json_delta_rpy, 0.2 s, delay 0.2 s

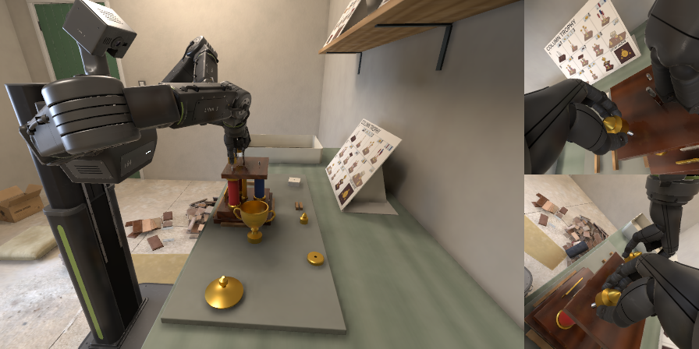R 434 -37 217, 0 0 -100, -13 99 0, 18, tips 13 24 104, 20 55 105, 5 55 105, -9 36 47, -18 35 42. L 437 76 218, 0 0 -100, -95 -31 0, 18, tips 13 -22 104, 20 -52 105, 6 -53 105, -8 -34 48, -18 -34 43. Base. Camera 567 -709 440, -6 93 -37, 100 6 0

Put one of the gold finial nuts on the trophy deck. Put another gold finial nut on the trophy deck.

{"right": {"position": {"x": 0.0, "y": -0.7, "z": -4.6}, "rotation": {"roll": 0.3, "pitch": -0.1, "yaw": 0.0}, "grip": 0.04}, "left": {"position": {"x": -0.3, "y": -0.8, "z": -4.2}, "rotation": {"roll": 0.0, "pitch": -0.3, "yaw": 0.4}, "grip": 0.05}}
